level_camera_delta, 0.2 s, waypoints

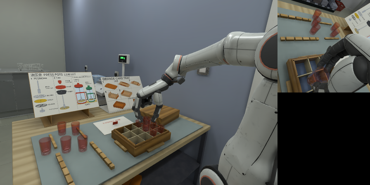R 57 272 640, 0 100 0, -100 0 7, 35, tips 22 37 177, 34 93 179, 9 94 178, -15 61 79, -31 59 72. Base. Camera 1278, 1 23 97, 100 -6 0

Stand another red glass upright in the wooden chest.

R499511501499500500485t501514497i499492498m500495498r500500500l501500500 B500500500
